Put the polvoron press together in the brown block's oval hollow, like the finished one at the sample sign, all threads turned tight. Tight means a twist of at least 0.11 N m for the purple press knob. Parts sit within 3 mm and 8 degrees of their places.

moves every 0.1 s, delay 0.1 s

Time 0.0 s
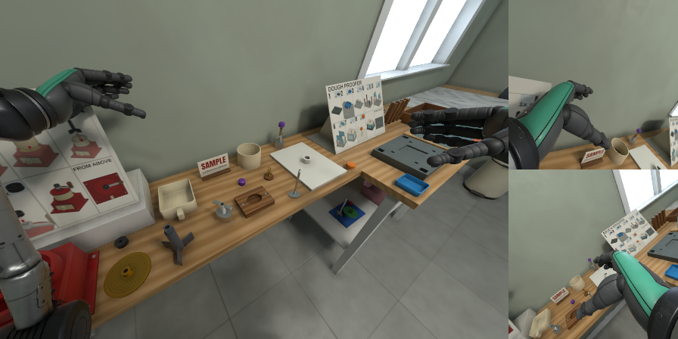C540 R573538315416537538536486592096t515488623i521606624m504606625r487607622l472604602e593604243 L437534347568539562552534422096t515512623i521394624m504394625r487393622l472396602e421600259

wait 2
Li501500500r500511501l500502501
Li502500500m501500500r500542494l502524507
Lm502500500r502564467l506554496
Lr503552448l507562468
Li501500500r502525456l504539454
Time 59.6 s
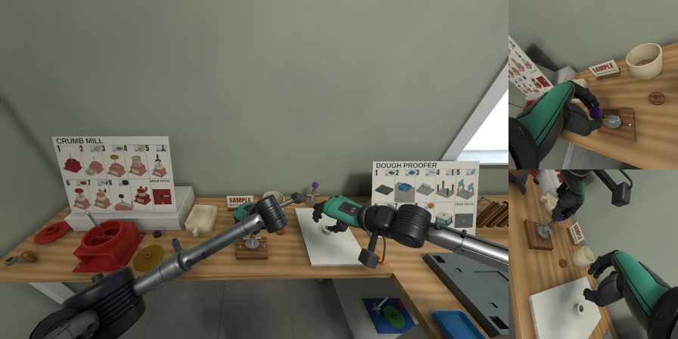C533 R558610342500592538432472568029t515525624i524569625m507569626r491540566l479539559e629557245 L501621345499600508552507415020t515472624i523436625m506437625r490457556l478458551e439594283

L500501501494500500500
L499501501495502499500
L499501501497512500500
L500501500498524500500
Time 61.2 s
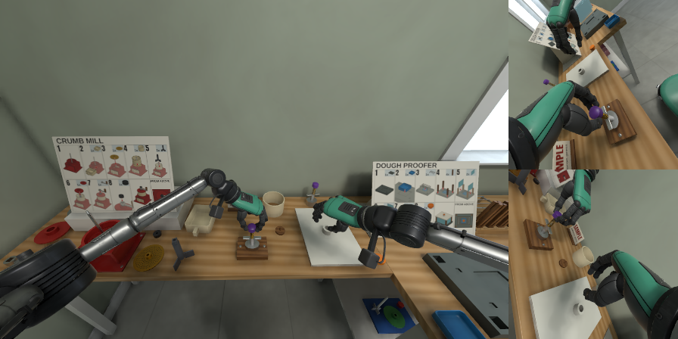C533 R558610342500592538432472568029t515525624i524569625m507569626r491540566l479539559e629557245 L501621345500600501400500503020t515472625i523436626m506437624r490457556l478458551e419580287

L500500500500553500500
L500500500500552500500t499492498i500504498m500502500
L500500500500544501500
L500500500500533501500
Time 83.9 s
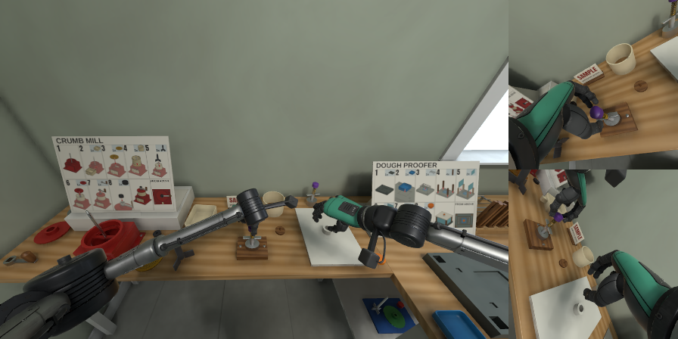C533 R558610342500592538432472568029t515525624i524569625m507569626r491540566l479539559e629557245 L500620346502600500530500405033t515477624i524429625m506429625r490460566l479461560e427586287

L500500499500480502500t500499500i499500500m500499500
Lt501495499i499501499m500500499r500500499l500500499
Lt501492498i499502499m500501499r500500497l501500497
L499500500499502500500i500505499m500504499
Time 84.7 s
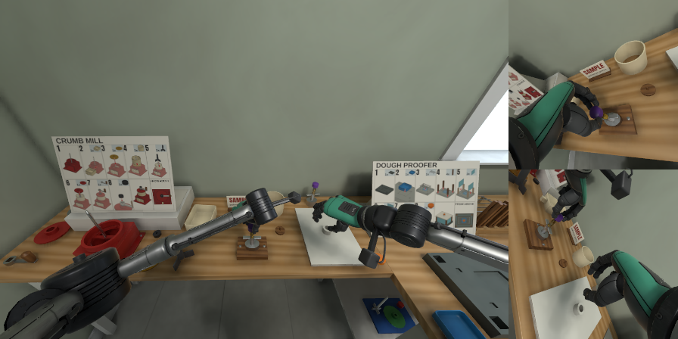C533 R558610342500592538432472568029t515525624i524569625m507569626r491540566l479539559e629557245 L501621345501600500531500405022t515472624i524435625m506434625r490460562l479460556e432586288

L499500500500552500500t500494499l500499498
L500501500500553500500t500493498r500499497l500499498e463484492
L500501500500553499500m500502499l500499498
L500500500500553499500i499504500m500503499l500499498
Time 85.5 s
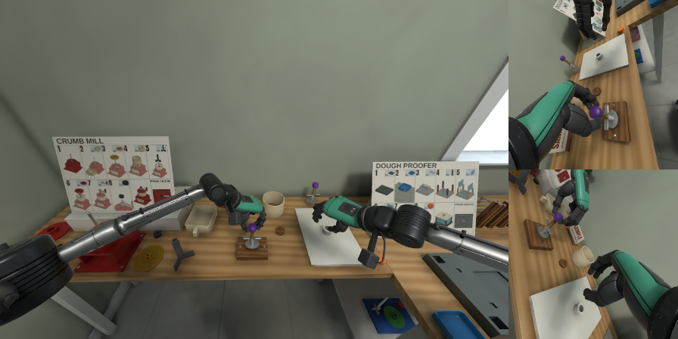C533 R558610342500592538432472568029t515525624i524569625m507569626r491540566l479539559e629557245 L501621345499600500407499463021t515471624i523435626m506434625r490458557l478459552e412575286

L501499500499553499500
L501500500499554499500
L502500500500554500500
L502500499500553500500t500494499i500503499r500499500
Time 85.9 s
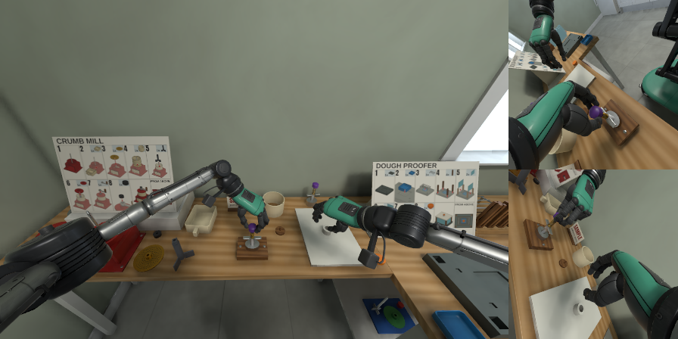C533 R558610342500592538432472568029t515525624i524569625m507569626r491540566l479539559e629557245 L500621346500600500407500537021t515471624i523435626m506434625r490458556l478458551e425573293

L501500499499546500500t500498500i500501500m500501500
L501500499499536500500t500501500i500499500m500499500r500501500
L500500499500522501500t500501500r500501500
Lt499502500i500498500m500498500
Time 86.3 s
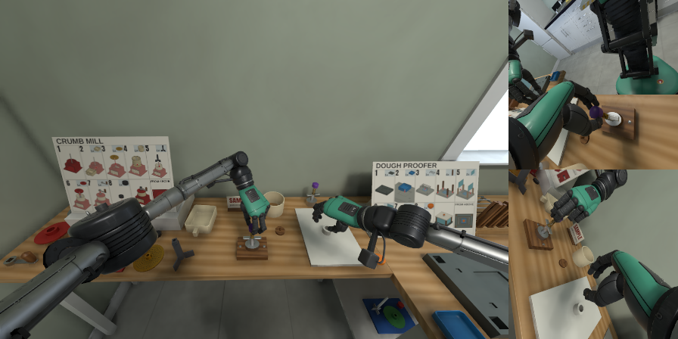C533 R558610342500592538432472568029t515525624i524569625m507569626r491540566l479539559e629557245 L501621346500600500444500583024t516472624i524434626m506434625r490458556l478458551e444567300

Lt499502500i500497500m500497500
Lt499504500i500495500m500495500l500500501
Lt500505500i500495500r500502503l500501501
Lr500501506l500502503
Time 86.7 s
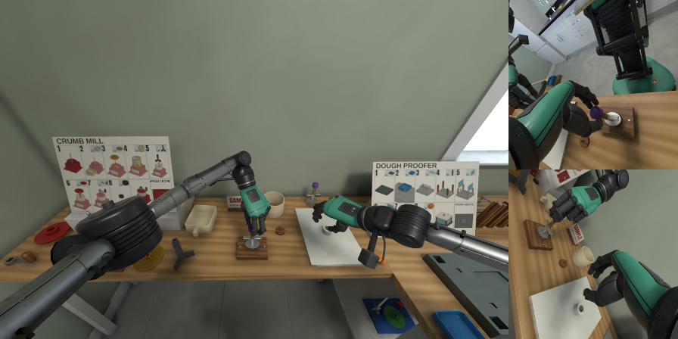C533 R558610342500592538432472568029t515525624i524569625m507569626r491540566l479539559e629557245 L501621346500600500447500585031t515475624i524430626m506429625r490458556l478458551e447566300

Lt500502500r500501505l501502506
L500499500500494500500l501501503
L500499500500482500500r500500502l501502503e477506498
L500500500500469499500r500500502l501501503
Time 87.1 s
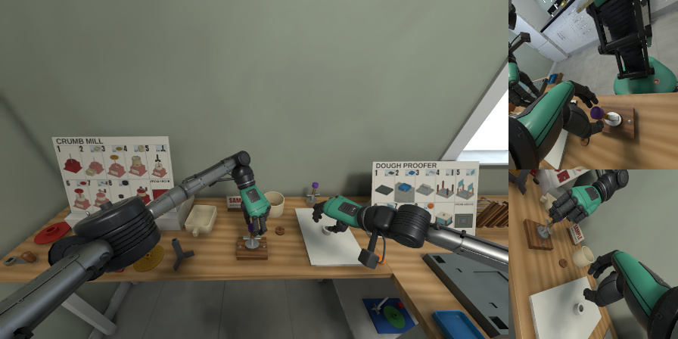C533 R558610342500592538432472568029t515525624i524569625m507569626r491540566l479539559e629557245 L501621346499600500442500581035t515478624i524428626m506428625r490460562l478460556e446566300

L499500499500457499500r500500502
L499499499500449499500r500500502
L499499499500446499500r500500502l500500501e449511479
L500499499500447499500r500500502l500500501
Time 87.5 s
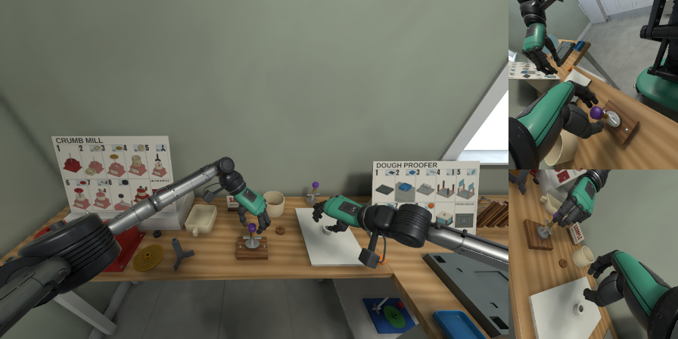C533 R558610342500592538432472568029t515525624i524569625m507569626r491540566l479539559e629556245 L501621345499600500405499531036t515478624i524428626m506428625r490460564l479461559e428572295

L500499499500448499500
L501500499500449499500
L501499500500450499500e485513484
L500499499500450499500
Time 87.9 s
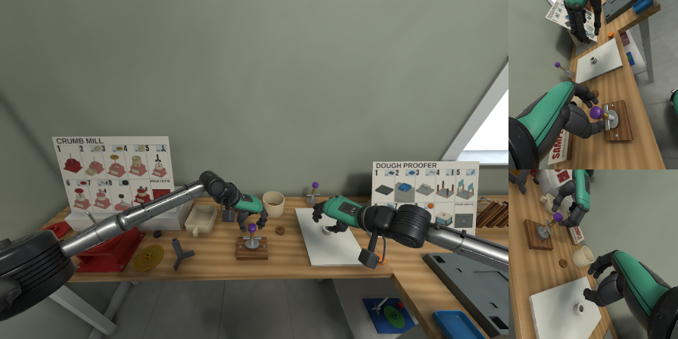C533 R558610342500592538432472568029t515525624i524569625m507569626r491540566l479539559e629557245 L501621346499600499410499457036t515478624i524428626m506428625r490460566l479461560e413574287

L500500500500448500500
L500499500501447500500
L501499500501446500500
L500499501501446501500
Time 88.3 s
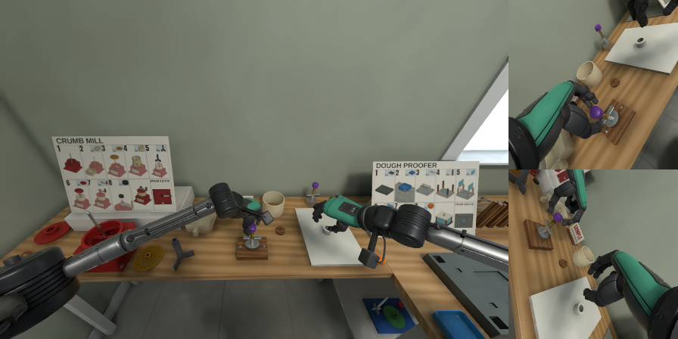C533 R558610342500592538432472568029t515525624i524569625m507569626r491540566l479539559e629557245 L501621345501600499463500407036t515478624i524428626m506428625r490460566l479461560e414580284

L500500500500446501500e541509512
L500500500500450501500t500496500i500506499m500504500
L500499500500459501500t500490500i500512499m500509500
L500499499500472501500t500489500i500511500m500511501
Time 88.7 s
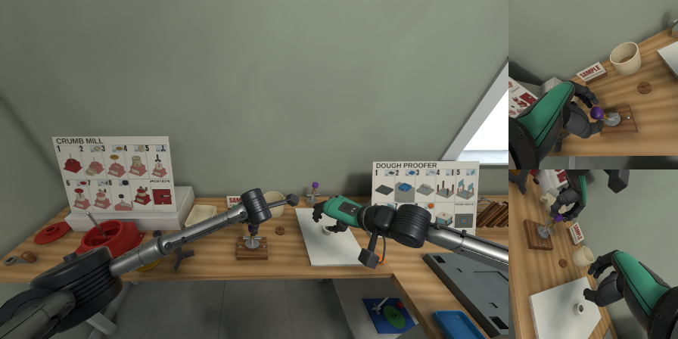C533 R558610342500592538432472568029t515525624i524569625m507569626r491540566l479539559e629557245 L500621346501600500536500407031t515477624i524431625m506430625r490460566l479461560e429585287

L500500499500486501500t500496499i500501500m500501500
Lt501493498i499501499m500500499r500500497l500500497
L499501499499500501500t501495498m500498498l501500497
L500501499499506501500t501494499i499505499m500503499r500500497
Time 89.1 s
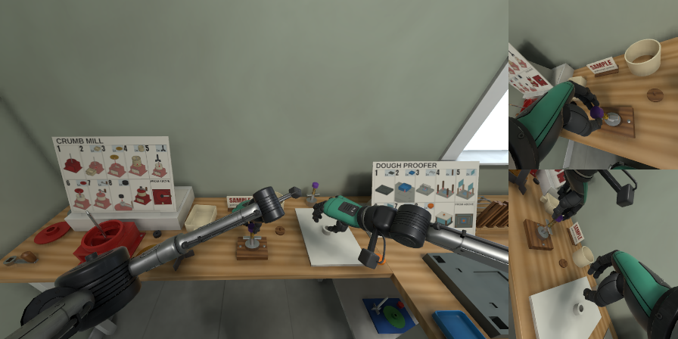C533 R558610342500592538432472568029t515525624i524569625m507569626r491540566l479539559e629557245 L500621346501600501552500415023t515472624i524434625m506434625r490460564l479461558e436587288

L500500500500516501500r500500497l501499497e484495500
L500500500500528500500
L500501500500541500500t500493499r500500497
L500501500500550500500t500492498r500499498l500499498
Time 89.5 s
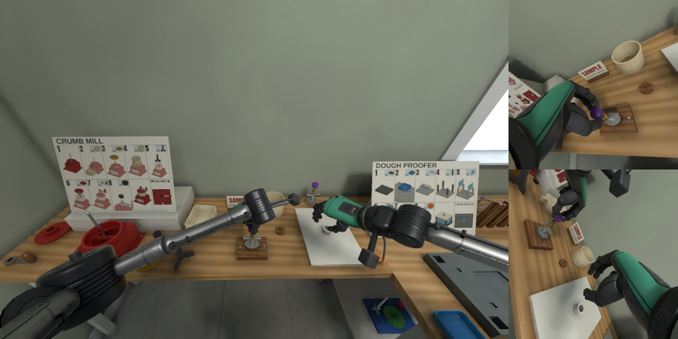C533 R558610342500592538432472568029t515525624i524569625m507569626r491540566l479539559e629557245 L501621345500600500525500403022t516472624i524435625m506435625r490460561l479460555e430585288

L500501500500553500500t500491498i499505499m500503499r500499498e459485492
L500501500500553499500r500499498l500500498
L500501500500553499500r500499498l500499498
L500501500500553499500r500499498
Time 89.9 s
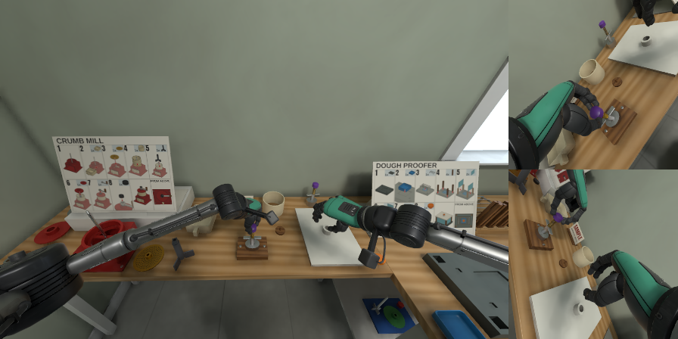C533 R558610342500592538432472568029t515525624i524569625m507569626r491540566l479539559e629557245 L501621345499600500451499413022t515472624i523435626m506435625r490459558l479459553e415579285

L500501500500552499500
L500501501500551499500
L501501501500552499500i500506498r499499499l500500499
L501500500499553499500
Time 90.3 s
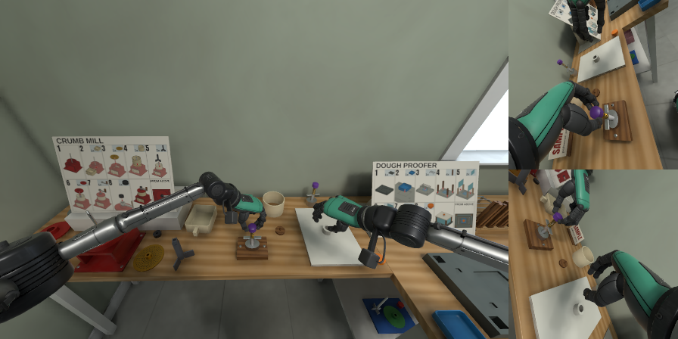C533 R558610342500592538432472568029t515525624i524569625m507569626r491540566l479539559e629557245 L501621346499600500405499469022t515472624i523435626m506435625r490458557l479458551e412574287

L501500500499553499500
L501500500500554500500
L501500499500554500500
L501500499500551500500t500495499i499503500m500501500
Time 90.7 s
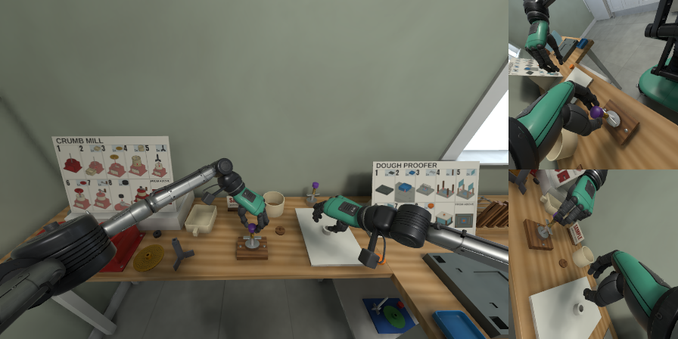C533 R558610342500592538432472568029t515525624i524569625m507569626r491540566l479539559e629557245 L501621346500600501410499545021t515472624i524435625m506435625r490457556l478458551e426572294

L501500499499542500500t500499500i500501500
L501500499499530501500t500501500i500499500m500499500
L500500499500516501500t500501500m500498500
Lt500502500i500498500m500497500
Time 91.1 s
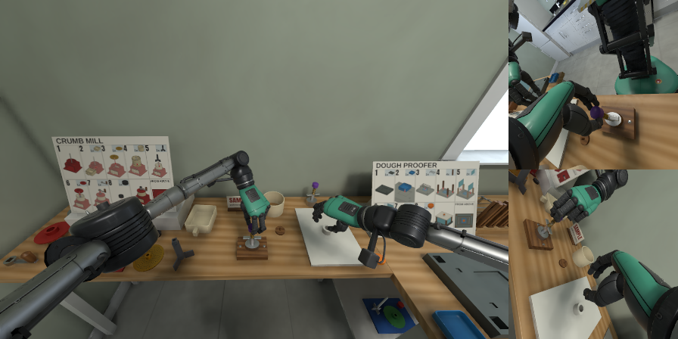C533 R558610342500592538432472568029t515525624i524569625m507569626r491540566l479539559e629557245 L501621346500600500446500584024t516473625i524434625m506435625r490457556l478458551e445566300

Lt500502500i500497500m500497500
Lt500505500i500495500m500495500r500501502l500501501
Lt499504500i500495500r500501504l501502505
Ll500501504
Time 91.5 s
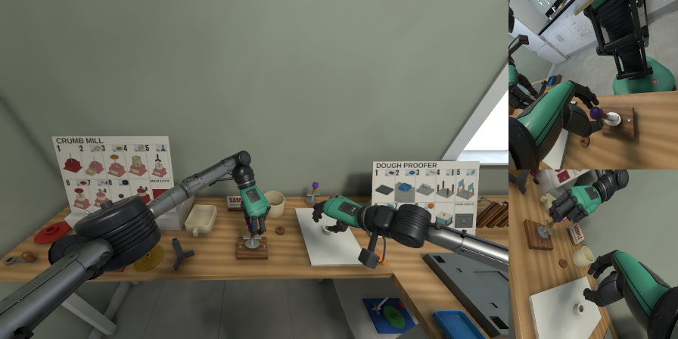C533 R558610342500592538432472568029t515525624i524569625m507569626r491540566l479539559e629557245 L501621345500600500447500585031t516477625i524430625m506430625r490458557l478459551e447566300

Lr500501506l501502504
L500500500500492500500l500501504
L500500500500480500500i499500500r500501505l501501504e476506497
L499500500500466499500r500500502
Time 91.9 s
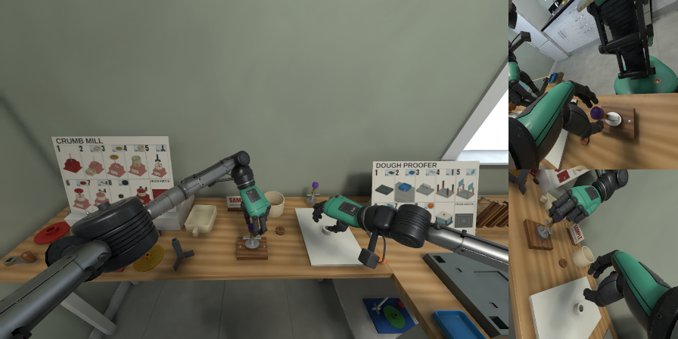C533 R558610342500592538432472568029t515525624i524569625m507569626r491540566l479539559e629557245 L501621345499600500441500580035t515478625i524428625m506428625r490459563l478461557e445566300

L499499500500454499500r500500502
L499499500499448499500e447515481
L500499499499447499500l500500501
L500500499500448499500
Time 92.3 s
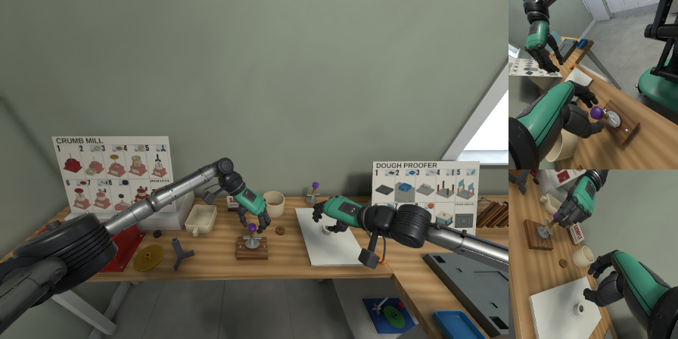C533 R558610342500592538432472568029t515525624i524569625m507569626r491540566l479539559e629557245 L501621346499600500404499527035t515479625i523428625m506428625r490459566l479461559e427572295

L500499499500448499500
L500500499500449499500e476508482
L500499499501450499500
L500500500501449500500e497514490
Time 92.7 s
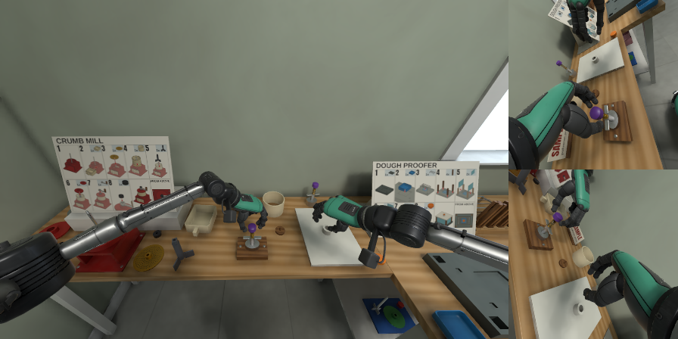C533 R558610342500592538432472568029t515525624i524569625m507569626r491540566l479539559e629557245 L501621345500600499411499454035t515479625i523428625m506428625r490459566l479461560e412574287

L500500500500448500500
L501500500500447500500
L500499501501446500500
L500499501501446501500e536514509
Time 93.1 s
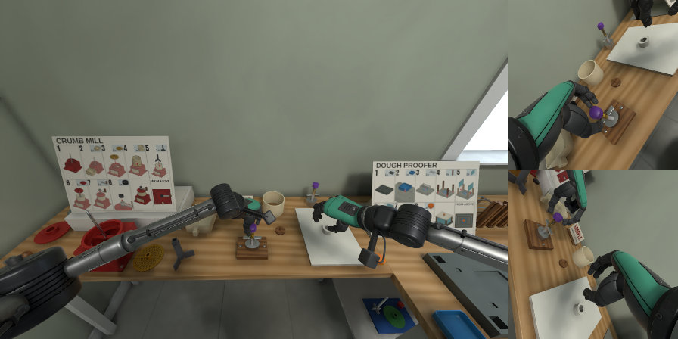C533 R558610342500592538432472568029t515525624i524569625m507569626r491540566l479539559e629557245 L501621345501600499467499406035t515479625i523428625m506428625r490459566l479461560e415581284

L500499500500446501500e542507513
L500499500500452501500t500493500i500506500m500505500
L500499500500461501500t500488500i500511500m500510500
L500500499500474502500t500496499i500502500m500501500
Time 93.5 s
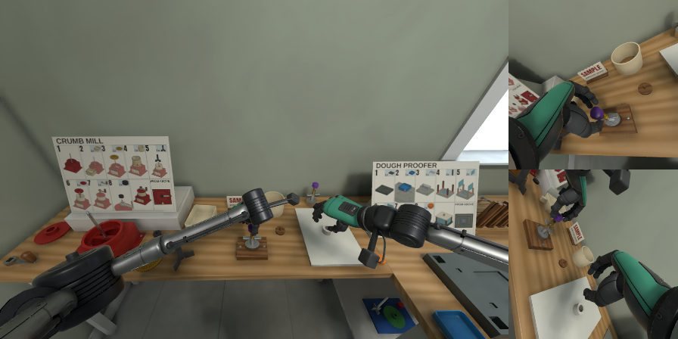C533 R558610342500592538432472568029t515525624i524569625m507569626r491540566l479539559e629557245 L501621346502600500538500407030t515475625i523431626m506431625r490459566l479461560e430585288

L500500499t501492498i500504499m500503499r500500498l501499498
Lt501491497m500503498r500500497
L499501500i500505499m500504499l501500497
L500501500500507500500r500500497l501500497
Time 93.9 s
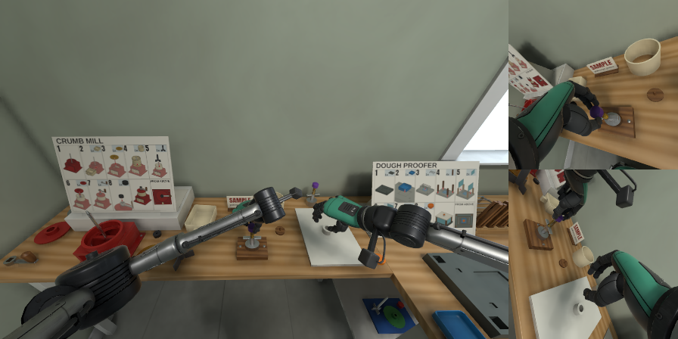C533 R558610342500592538432472568029t515525624i524569625m507569626r491540566l479539559e629557245 L501621346500600501552500415022t515471624i524433625m506434625r490459564l479461558e437586289

L500501500500518500500r500500497e481496499
L500501500500531500500l500500498
L500501500499543500500t500494499r500500497l500500498
L500501500499551500500e457488491
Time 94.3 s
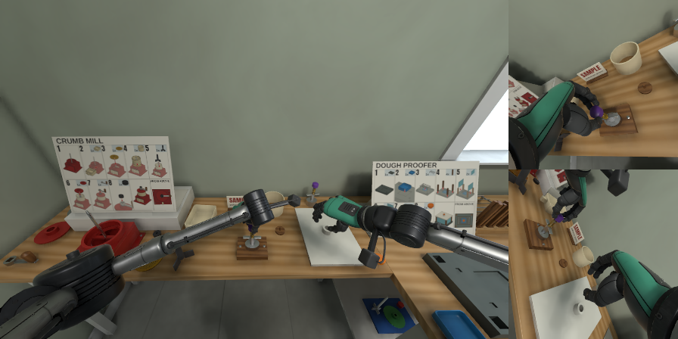C533 R558610342500592538432472568029t515525624i524569625m507569626r491540566l479539559e629557245 L501621346500600500522500402021t515470624i524434625m506434625r490460561l479461555e430585288

L500501500500553500500r500499497l500499498
L500501499500553499500
L500501500500554499500
L500501500500553499500t500493498i499504499r500499498l500499498
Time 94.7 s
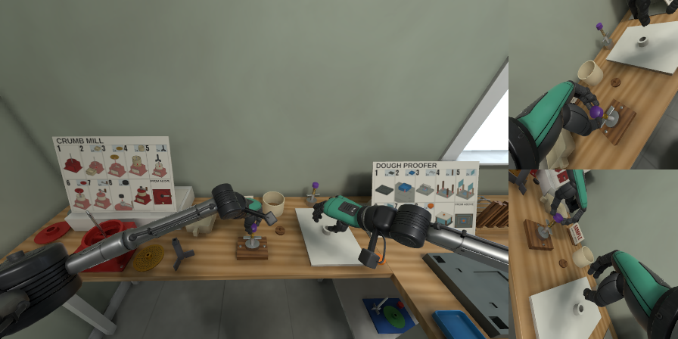C533 R558610342500592538432472568029t515525624i524569625m507569626r491540566l479539559e629557245 L501621345499600500448499415022t515471624i524434625m506434625r490459558l479460553e415579285

L500501501500551499500
L500501501500550499500
L501500501500551499500r500499499l500499499
L501500500499552499500
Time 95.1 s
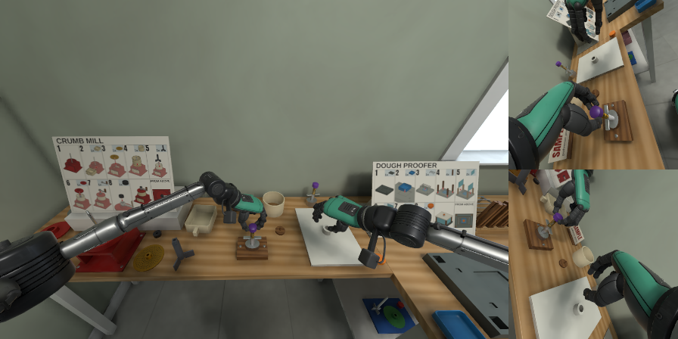C533 R558610342500592538432472568029t515525624i524569625m507569626r491540566l479539559e629557245 L501621346499600500404499472022t515471624i524434625m506434625r490458556l478459551e413574287

L501500500499553499500
L501500500500553499500
L501501499500553500500
L501500499500550500500t500496499i500502499m500501499
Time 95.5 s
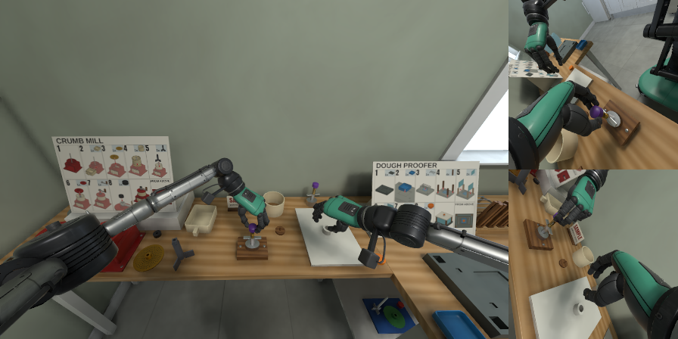C533 R558610342500592538432472568029t515525624i524569625m507569626r491540566l479539559e629557245 L501621346500600501411500546022t515471624i524434625m506434625r490457556l478458550e427572294

L501500499499541501500t500499500i500501500m500501500
L501500499499529501500t500501500i500499500m500499500
L501500499500515501500t500502500i500498500m500498500
L500500499t499502500i500498500m500497500
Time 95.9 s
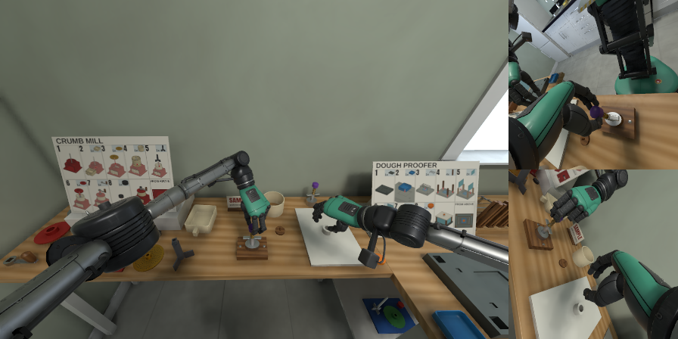C533 R558610342500592538432472568029t515525624i524569625m507569626r491540566l479539559e629557245 L501621346500600500446501584024t516472624i524433625m506434625r490457556l478458550e446566300

Lt500502500i500497500m500497500
Lt500504500i500496500m500497500
Lt500503500
hold
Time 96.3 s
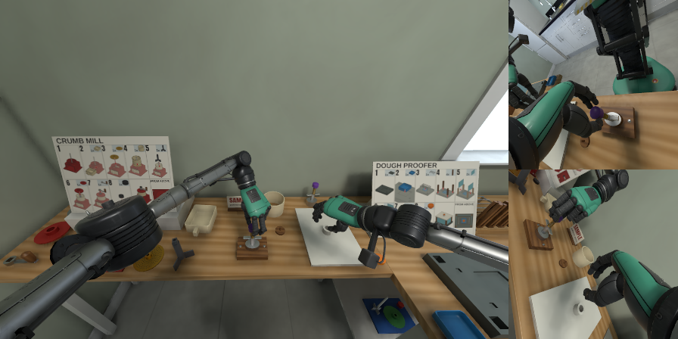C533 R558610342500592538432472568029t515525624i524569625m507569626r491540566l479539559e629557245 L501621346500600500447500585031t515476624i524429625m506430624r490457556l478458550e447566300

L500500500500499500500t500501500m500499500r500502502l500501501
L500500500500490500500t500502500m500499501r500502506l501502505e486501499
L499500500500478499500m500498501r500500505l500502504
L498499500500465499500r500501503l501501506
L498499499500455500500r500500502
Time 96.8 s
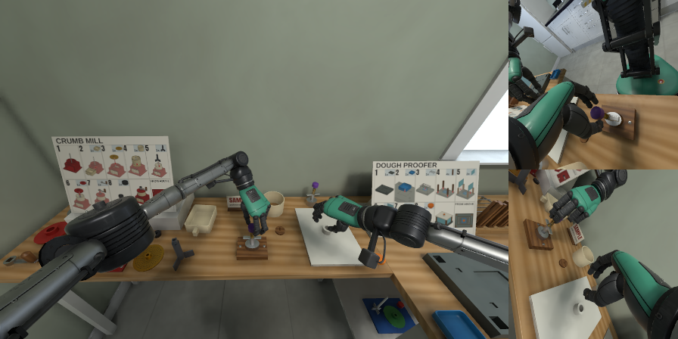C533 R558610342500592538432472568029t515525624i524569625m507569626r491540566l479539559e629557245 L501621346500600500435500576034t515478624i524428625m506428625r490459561l478460554e441567299

L499499499500450500500l501501504
L499499499500449499500r500500502l500500502e452509480
L500499499500449499500r500500502
L500500499500450499500r500500502l500500501
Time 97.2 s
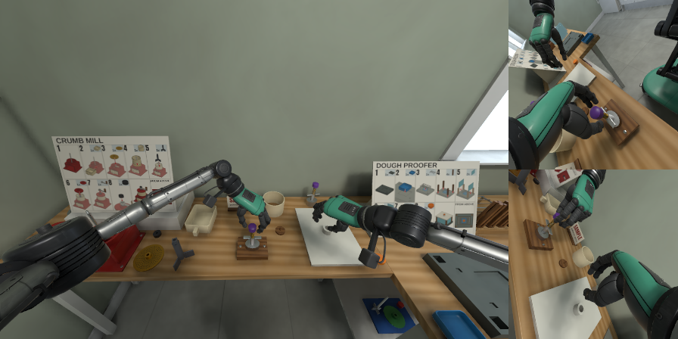C533 R558610342500592538432472568029t515525624i524569625m507569626r491540566l479539559e629557245 L501621346499600500402499517035t515478624i524428625m506428625r490459563l479461559e422572292

L500499499500451499500r500500502
L500500499500451499500
L500499499501451499500r500500501
L501500499501450499500
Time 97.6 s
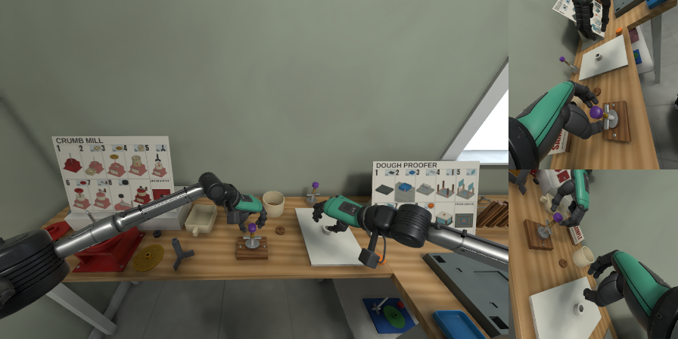C533 R558610342500592538432472568029t515525624i524569625m507569626r491540566l479539559e629557245 L500621345499600499415499448035t515478624i524428625m506428625r490459565l479461560e411573286

L500500500500449500500
L500499500500450500500t500499500i500501500m501502500
L500499500500457501500t500493500i500507500m501507500
L500500500500466501500t500489500i500511500m500512500
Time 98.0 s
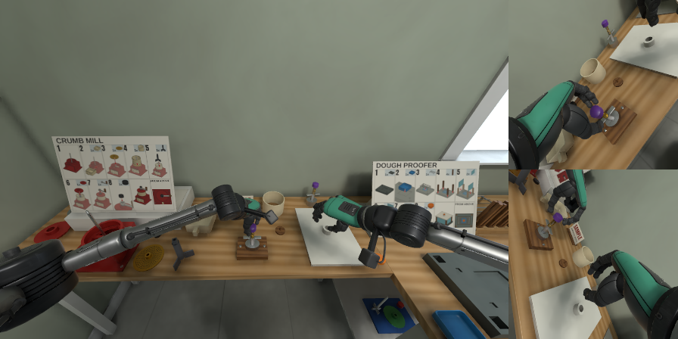C533 R558610342500592538432472568029t515525624i524569625m507569626r491540566l479539559e629557245 L500621345501600500471500404035t515478624i524428625m506428625r490459565l479461560e415578286

L500500500500480501500t500498500i500501500m500501500
L500500500500492501500t501491498i499504499m499504498r500500499l500500499
L499501500500499501500t502480494i498508497m499508496r500500497l501500497
L500501500500501501500t503473490i498514495m499513494
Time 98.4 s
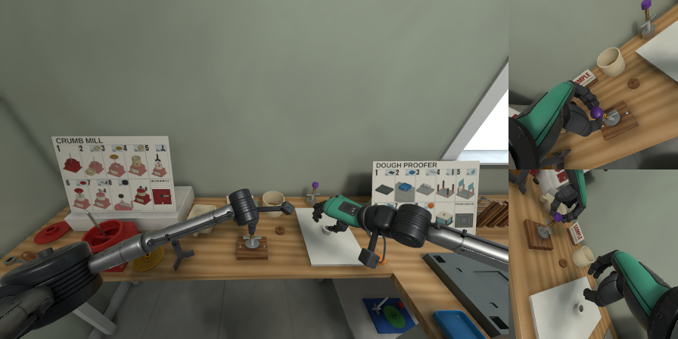C533 R558610342500592538432472568029t515525624i524569625m507569626r491540566l479539559e629557245 L500621345501600500503500400024t515473624i524433625m506434625r490459565l479461559e422581287

Lt502476491i498513496r500500497
L500501500500502500500t502475491i498514496m500513495r500500497l501500497
L500501500500509500500
L499501499500518500500r499500497e485492497
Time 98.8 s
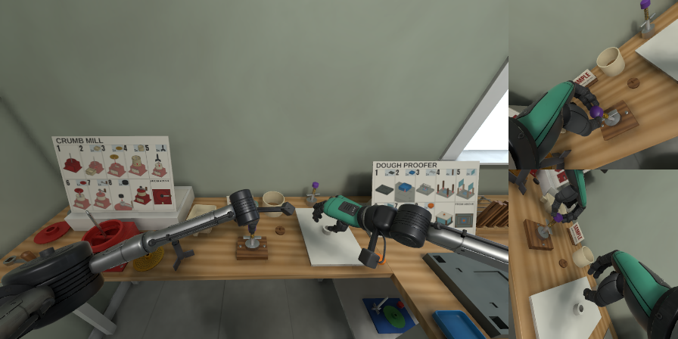C533 R558610342500592538432472568029t515525624i524569625m507569626r491540566l479539559e629557245 L500621345500600500501500400020t516470624i523435625m505435624r491459562l479461556e422581287

L499502500500530500500r499500497l500500498
L500502500500540500500
L500502500500545500500
L499503500500545500500r500499498l500499498
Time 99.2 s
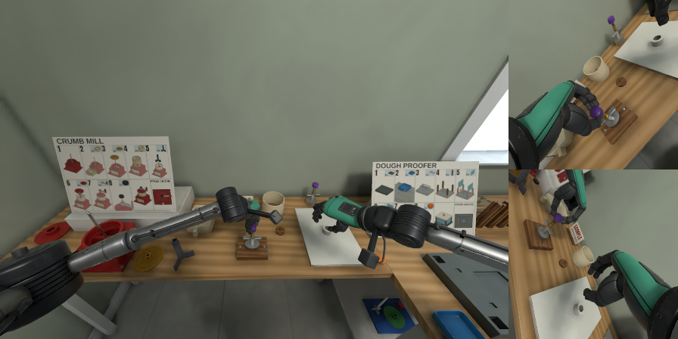C533 R558610342500592538432472568029t515525624i524569625m507569626r491540566l479539559e629557246 L501621346500600500462500407019t515470624i523435625m505436625r490460558l479461553e414578286

L499502501500539500500
L500502500500531499500
L500502500500519499500
Lt501475490r500498499l500499499
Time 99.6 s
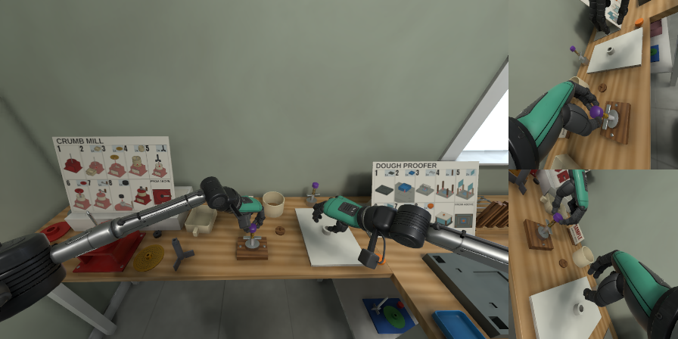C533 R558610342500592538432472568029t515525624i524569625m507569626r491540566l479539559e629557245 L501621346500600501419500442019t515470624i523435625m505436625r490459557l479460552e410573286

hold
L500502500
hold
hold
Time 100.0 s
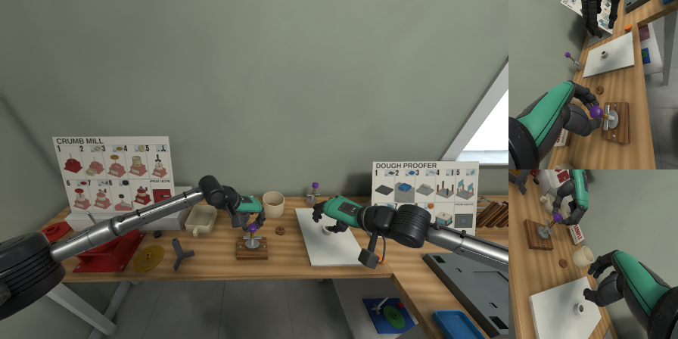C533 R558610342500592538432472568029t515525624i524569625m507569626r491540566l479539559e629557245 L501621346500600501415501447019t515470623i523435625m505435625r490457556l478459551e410573286

L500502500499511500500
L500502500499523501500
L500502500499534501500
L500502500499540501500
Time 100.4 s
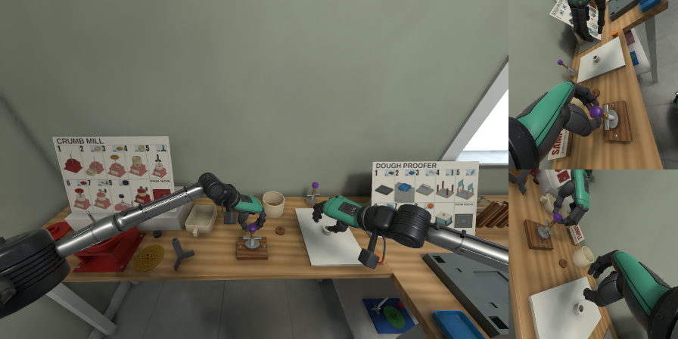C533 R558610342500592538432472568029t515525624i524569625m507569626r491540566l479539559e629557246 L500621346500600500406500466019t515470623i523435625m505436625r490457556l478459551e411573287

L500502501500537500500
L500502500500529500500
L500502500500517500500
Lt498475491i499515495m500511496l500499500
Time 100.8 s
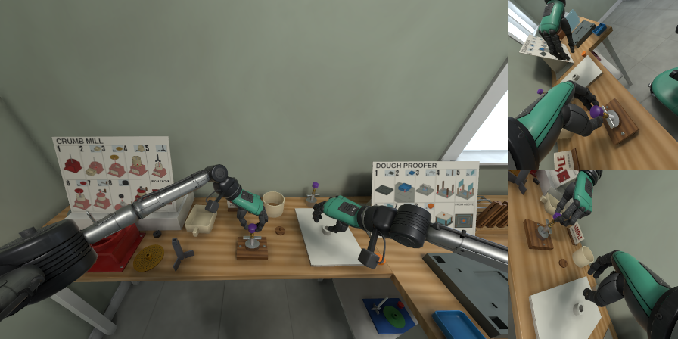C533 R558610342500592538432472568029t515525624i524569625m507569626r491540566l479539559e629557245 L500621346499600500401499513019t518470624i523435625m505437624r490457556l478459551e419572292

hold
L500502499t496475490
hold
hold
L500501500499504500500
